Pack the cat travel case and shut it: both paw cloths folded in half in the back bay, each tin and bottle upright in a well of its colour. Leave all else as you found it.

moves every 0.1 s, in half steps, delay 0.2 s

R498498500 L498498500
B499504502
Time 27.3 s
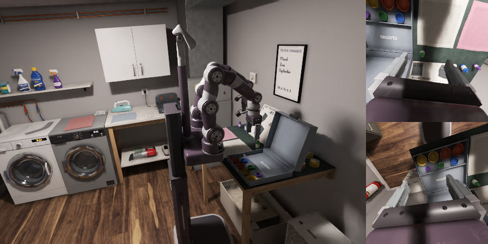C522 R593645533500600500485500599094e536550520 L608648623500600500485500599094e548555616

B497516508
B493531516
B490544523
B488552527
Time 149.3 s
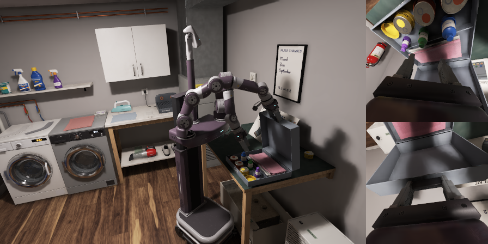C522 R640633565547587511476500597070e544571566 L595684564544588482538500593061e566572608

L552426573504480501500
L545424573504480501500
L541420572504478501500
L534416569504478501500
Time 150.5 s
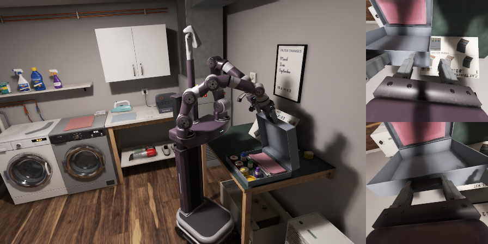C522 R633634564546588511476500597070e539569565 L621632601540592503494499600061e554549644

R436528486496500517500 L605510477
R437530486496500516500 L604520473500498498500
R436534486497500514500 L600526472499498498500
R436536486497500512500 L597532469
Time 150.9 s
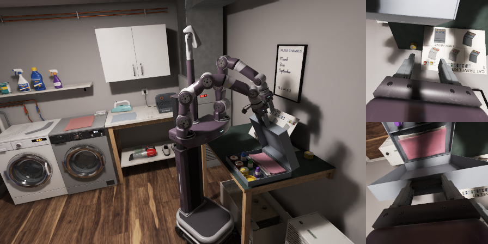C522 R618639560538592509476500597070e532565565 L645631597538592507487498599061e568548631

R439536487499500510500 L594538470
R449534489498500514500 L591546474500500498500
R467526494 L589556475
R480516497 L586564479498498500500
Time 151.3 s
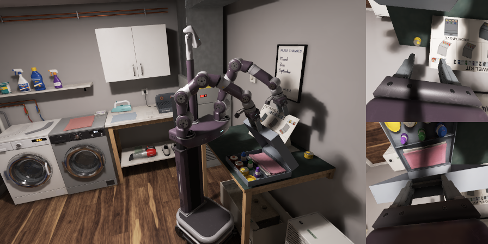C522 R606645557536593508476500597070e525563565 L665639591537592506486499599061e587552620

L581570481
R496508501 L574576484498498500500
L567580486498496500500
L563584487498496500500
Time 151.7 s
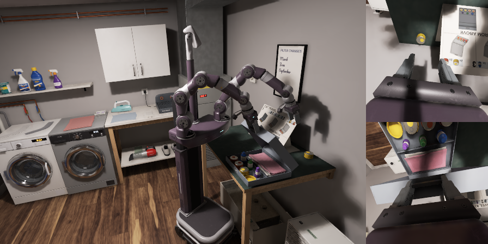C522 R603647556533594508476500597070e523562565 L683653587536593507485499599061e606563611

R500506502499500506500 L559590488498496500500
R500506502 L554594491498496500500
L549594494498496500500
L546596497498496500500
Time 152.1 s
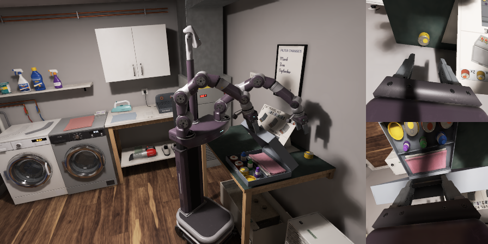C522 R603647556531595507476500597070e524562565 L696672584535594507482499598061e621579606

L542596498498494500500
L533584498
L525568500499496498500
L518556501
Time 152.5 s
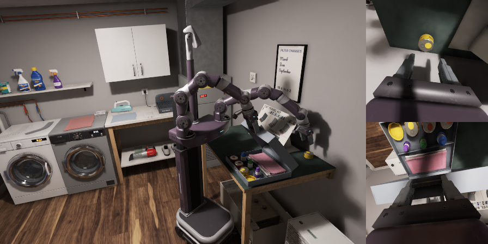C522 R603647556531595507476500597070e524562565 L705692583533594508478500598061e631598602

L514546502500498500500
L510528502
L504510501
L502502500
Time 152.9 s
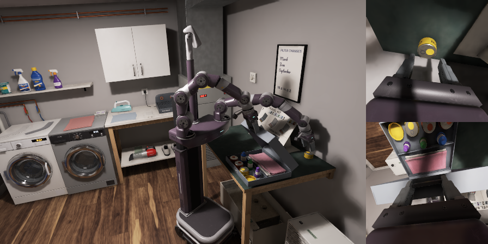C522 R603647556531595507476500597070e524562565 L709704583533594509476499597061e635611602

hold
hold
hold
L502522500500500500517
L504544499
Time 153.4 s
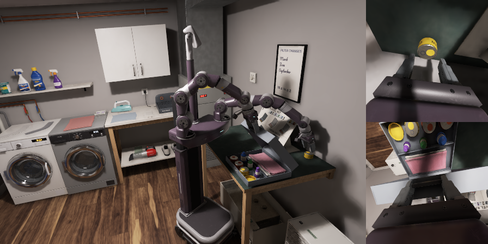C522 R603647556531595507476500597070e524562565 L710705583533594508476500597061e636614602

L508550500
L508542502
L503524503
hold
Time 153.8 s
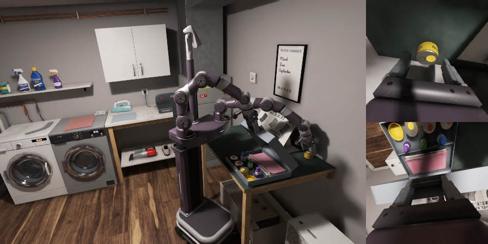C522 R603647556531595507476500597070e524562565 L711712583533594509476499597078e637621601

hold
L498498500498500500460
L500498500500500500460
L500498502500500500460
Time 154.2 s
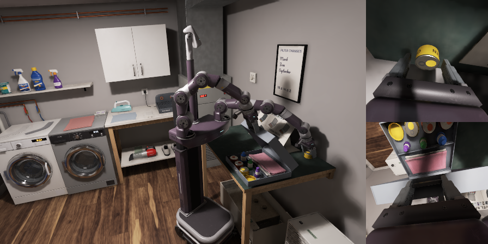C522 R603647556531595507476500597070e524562565 L711715583533594508476500597078e637625601

L500498500500500500490
L498496500500500500490
R500504502 L494478500500500500490
R498502501 L485456500499498498500
